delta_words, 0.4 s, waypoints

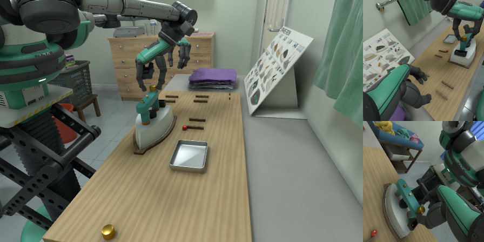R -101 210 612, -5 100 1, -96 -4 -28, 16, tips 15 25 124, 15 69 126, 7 42 73, -10 41 66, -21 39 60. L -32 209 871, -17 96 -20, -75 0 67, 36, tips 15 -21 125, 24 -73 126, 7 -72 126, -10 -40 66, -21 -39 59. Base. Camera 364, -2 48 88, 100 4 0

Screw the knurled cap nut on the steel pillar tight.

R right 1 up 1 near 1 ccw 54 tipright 1 open 1t500500500i500499500m500501501r500500501l500500500 L up 1 tipaway 0 open 1t500500500i500500500m500500500r500500500l500500500 B500500500
